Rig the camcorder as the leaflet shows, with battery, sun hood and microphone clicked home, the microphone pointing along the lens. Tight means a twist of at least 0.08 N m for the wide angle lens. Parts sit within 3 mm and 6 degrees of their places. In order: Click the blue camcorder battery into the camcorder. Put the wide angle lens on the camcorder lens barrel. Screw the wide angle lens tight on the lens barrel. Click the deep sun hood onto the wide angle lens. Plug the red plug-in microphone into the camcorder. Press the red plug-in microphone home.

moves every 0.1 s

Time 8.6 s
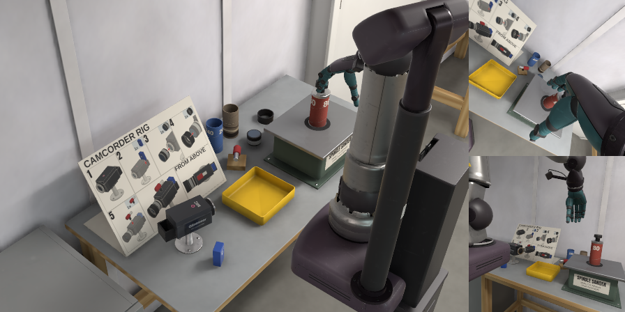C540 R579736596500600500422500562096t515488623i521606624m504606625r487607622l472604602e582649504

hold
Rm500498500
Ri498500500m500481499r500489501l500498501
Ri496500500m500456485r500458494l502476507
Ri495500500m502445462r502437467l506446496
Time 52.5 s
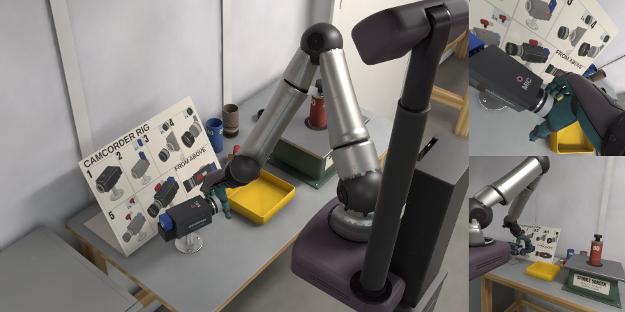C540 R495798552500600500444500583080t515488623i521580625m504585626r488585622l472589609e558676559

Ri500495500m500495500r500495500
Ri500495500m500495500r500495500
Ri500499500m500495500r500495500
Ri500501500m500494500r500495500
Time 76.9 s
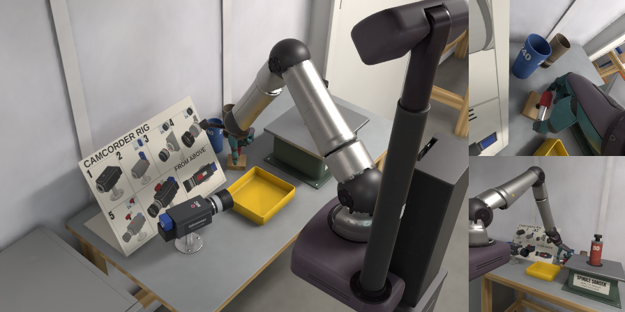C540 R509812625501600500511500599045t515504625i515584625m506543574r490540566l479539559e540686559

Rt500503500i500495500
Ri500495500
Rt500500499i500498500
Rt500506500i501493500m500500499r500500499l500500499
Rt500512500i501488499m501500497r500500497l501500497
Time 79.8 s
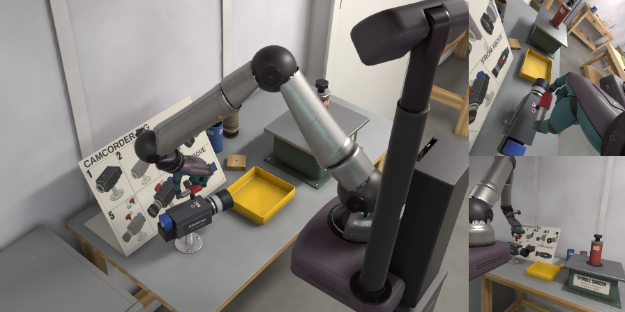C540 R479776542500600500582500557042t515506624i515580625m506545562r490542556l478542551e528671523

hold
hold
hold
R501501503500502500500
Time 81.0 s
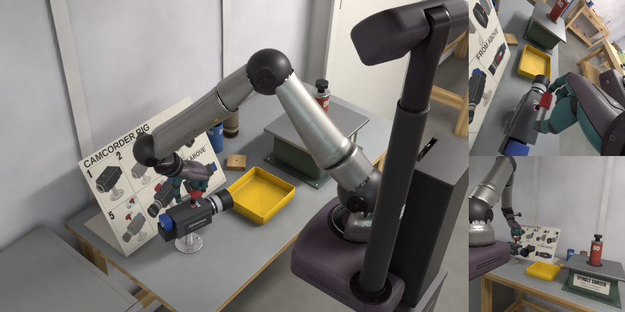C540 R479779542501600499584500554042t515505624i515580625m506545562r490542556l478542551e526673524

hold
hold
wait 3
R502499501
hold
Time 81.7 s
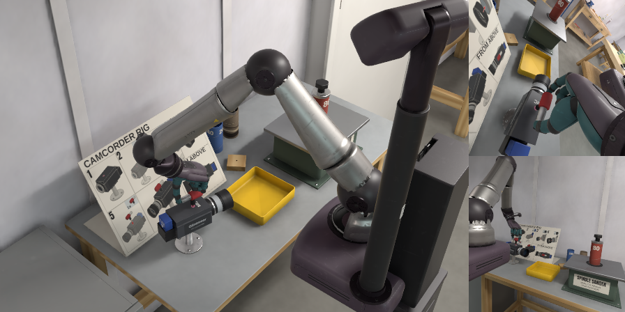C540 R479779542501600499584500554042t515505624i515580625m506545562r490542556l478542551e526673524

hold
R502501501
R502503501
R502504500
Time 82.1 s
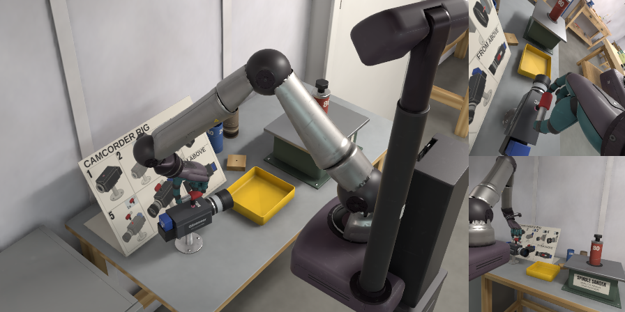C540 R479780542501600499584500554042t515505624i515580625m506545562r490542556l478542551e525673524

R502504500
R502503500
hold
hold
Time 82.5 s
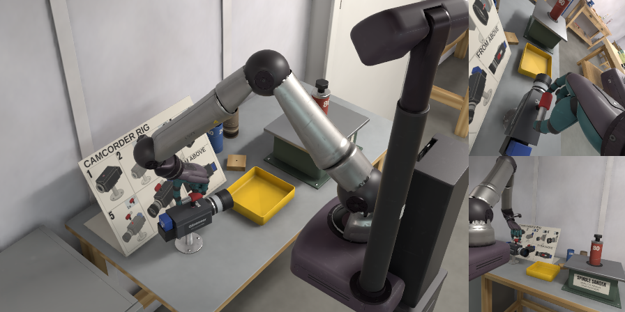C540 R479781542501600499584500554042t515505624i515580625m506545562r490542556l478542551e525674524

hold
Rt500512500i501489499r500501500
Rt500504500i500496500
Rt500499500i500501500r500499500
Rt500497500i500503500r500499500
Rt500496500i500505500
Rt500491500i500514500m500499505r500499504l500498503
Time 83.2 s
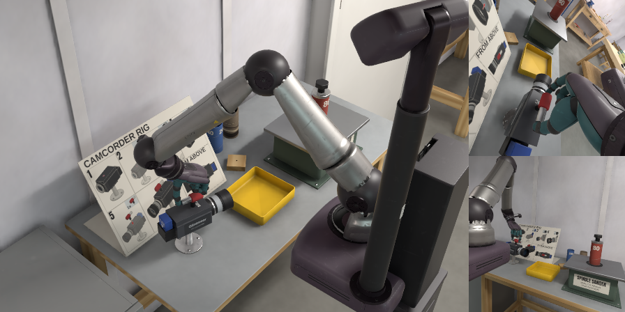C540 R479781542501600499584500554048t515502624i515583625m506545562r490542556l478542550e525674524

Rt500495500i500511500m500498507l500499503
Rt500501500m500498507r500499507l501498506
R501497500m500500506l501499503
R499489499501500501500t500502500m500500505r500500504
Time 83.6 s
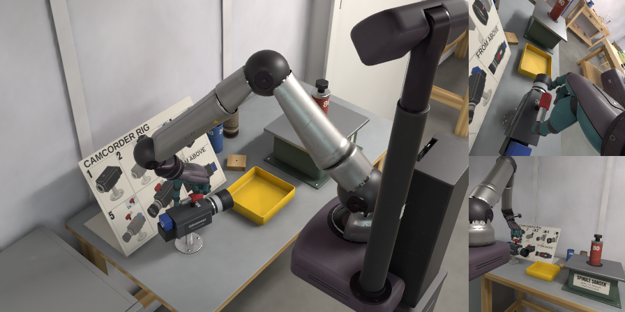C540 R479781542501600499584500554054t515499625i515594625m506543571r490540563l479539556e525674524

R496480497r500500502l500500502
R487479489504499503500r500500502
R478485481506498504500
R475494478506497504500l500500502
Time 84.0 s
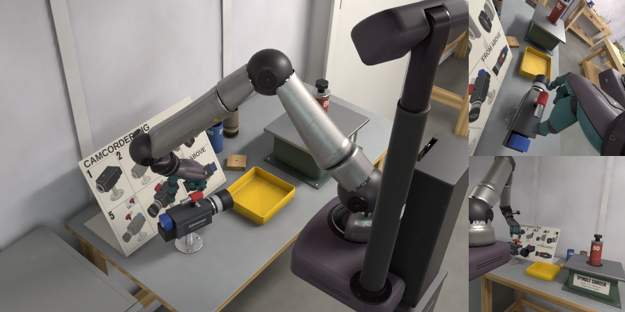C540 R476775539499600502584500554054t515499625i515594625m506543574r490540565l478539558e526672522

R478501481505497504500
R486507488
R492511494502499502500
R497512498
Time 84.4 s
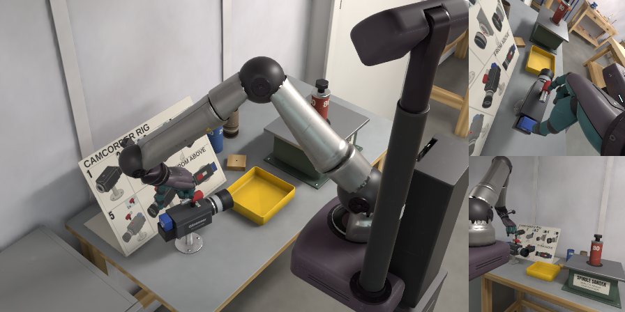C540 R469777534496600507583500556055t515499625i514595625m506543574r490540566l478539559e522675519

R499513499
R500515499i501497501
R500516499i501494502
R500515499i502492502
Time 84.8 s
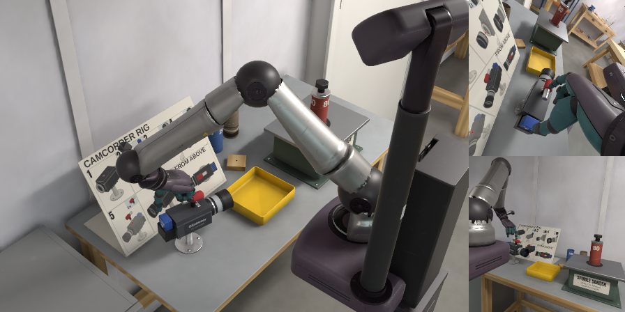C540 R468778534497599510583497556058t515499625i514601624m506543574r490540566l478539559e519677518

R500514499i502489502
Ri502487502
Ri501485503
Ri501484503
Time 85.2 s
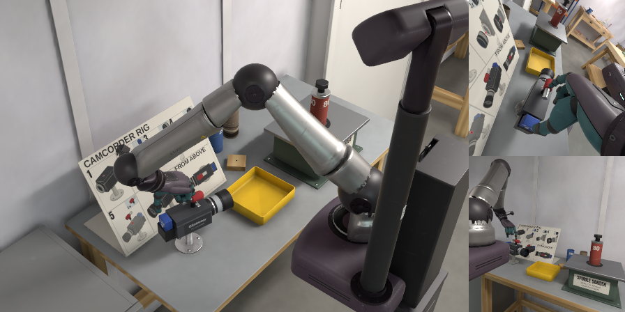C540 R468778534499599511583495556058t515499625i514602624m506543574r490540566l478539559e518678517

Ri502482503
Ri502481503
Ri502480503
R501506501t500489499i502492504
R500495501
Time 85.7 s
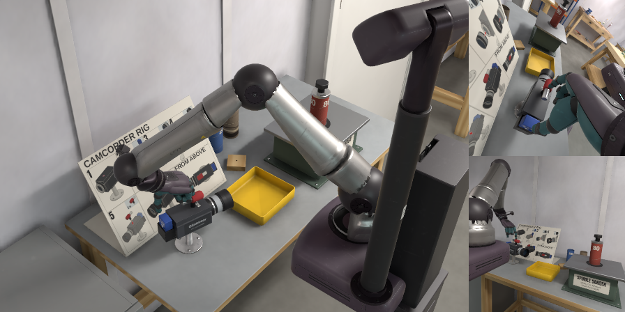C540 R468778534499599511583495556061t515496625i515600625m506543574r490540566l478539559e518678517

R501481501i502494502
R501464501i502496501
R502453500i500505499e522478496
R502453500i499512497e519481494
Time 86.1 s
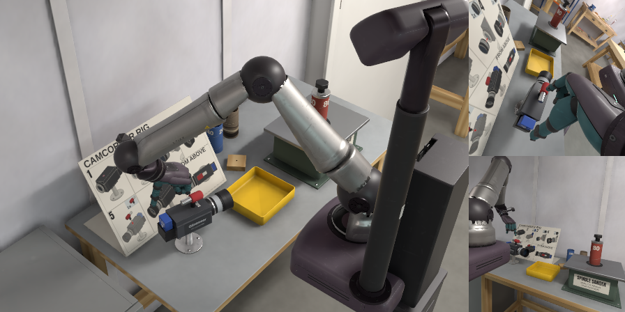C540 R468769534496600508583499556065t515488623i517593627m506543574r490540566l478539559e524673518

R502465500i499512497
R501480500
R502491500i499504499
hold
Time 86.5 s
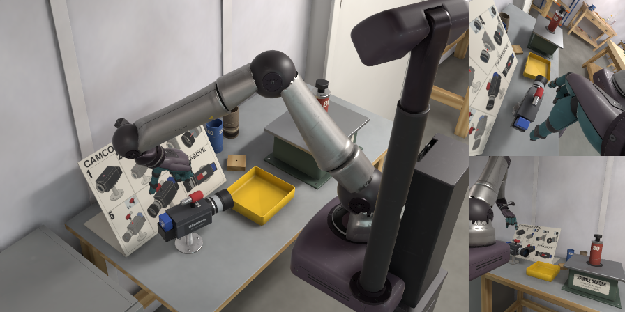C540 R468761534495600507583500556070t515488623i516604624m506543574r490540566l478539559e527669516

hold
hold
hold
hold
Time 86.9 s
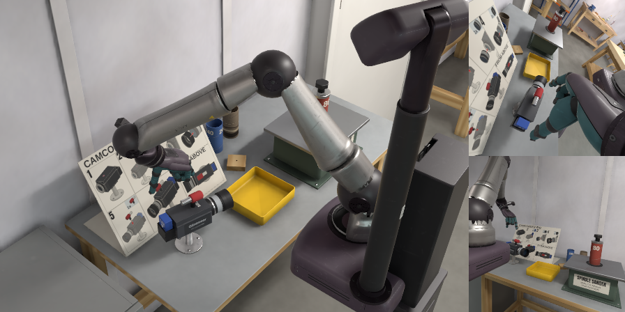C540 R468760534495600507583500556071t515488623i515606624m506543574r490540566l478539559e527669516

hold
hold
hold
hold
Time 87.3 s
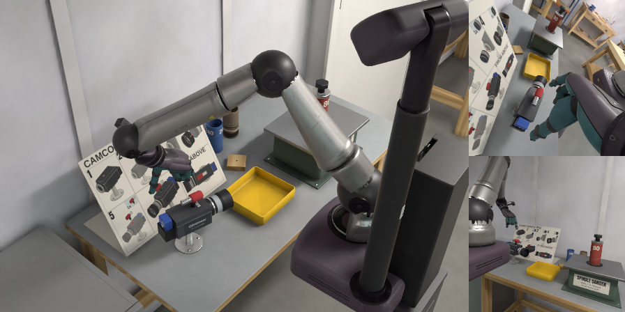C540 R468760534495600507583500556071t515488623i515606624m506543574r490540566l478539559e527669516

hold
hold
hold
hold
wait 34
done
